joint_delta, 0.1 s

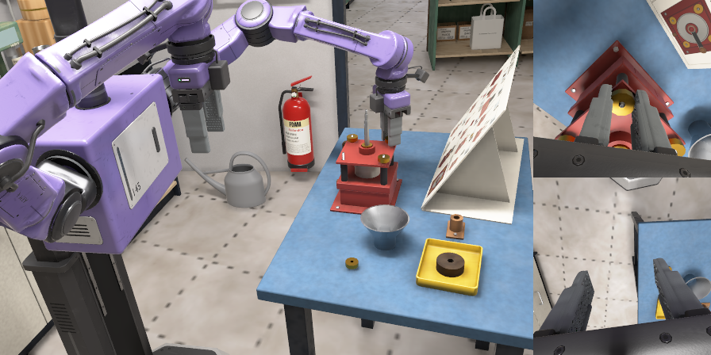R joints 154 45 71 110 95 128 -163, 340 -151 368, 0 0 -100, 0 100 0, 66. L joints 123 33 44 69 -28 -93 -103, 613 293 141, 1 1 -100, 48 -88 -1, 24. Torso joints 670. Base. Camera 634 -855 710, -25 83 -50, 97 22 -11

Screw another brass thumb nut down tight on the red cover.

R501502500502500501500500 L467528569504462465187476 B500500500
